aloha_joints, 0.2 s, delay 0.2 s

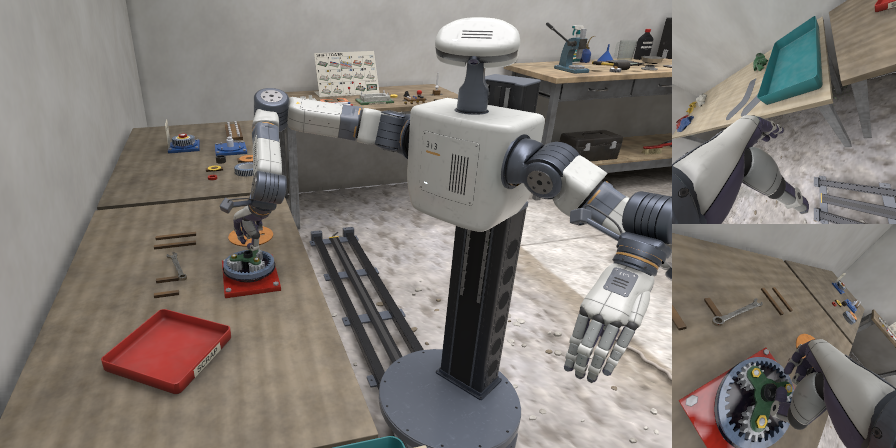R joints 106 51 -120 108 -104 102 -28, 490 -348 79, 1 0 -100, -11 -99 -1, 11, tips 18 29 107, 18 66 108, 7 43 74, -10 40 66, -21 38 59. L joints -16 64 46 122 72 -90 12, 409 473 188, 0 0 -100, -100 0 0, 96, tips 15 12 123, 21 -106 124, 4 -106 125, -13 -107 122, -28 -104 102. Torso joints 610. Base. Camera 1121 652 705, -62 -65 -44, -72 69 -1
[-0.275, 1.125, 0.796, 2.128, 1.257, -1.568, 0.216, 1.00, 0.015, 0.012, 0.123, 0.021, -0.106, 0.124, 0.004, -0.106, 0.125, -0.013, -0.107, 0.122, -0.028, -0.104, 0.102, 1.848, 0.884, -2.102, 1.892, -1.808, 1.782, -0.483, 0.11, 0.018, 0.029, 0.107, 0.018, 0.066, 0.108, 0.007, 0.043, 0.074, -0.010, 0.040, 0.066, -0.021, 0.038, 0.059, 0.610, 0.000, 0.000, 0.000]

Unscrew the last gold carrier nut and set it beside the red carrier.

[-0.272, 1.129, 0.799, 2.127, 1.260, -1.571, 0.218, 1.00, 0.015, 0.012, 0.123, 0.021, -0.106, 0.124, 0.004, -0.106, 0.125, -0.013, -0.107, 0.122, -0.028, -0.104, 0.102, 1.816, 0.870, -2.115, 1.860, -1.688, 1.807, -0.271, 0.11, 0.018, 0.029, 0.107, 0.018, 0.065, 0.108, 0.007, 0.043, 0.074, -0.010, 0.040, 0.066, -0.021, 0.039, 0.060, 0.608, 0.000, 0.000, 0.000]
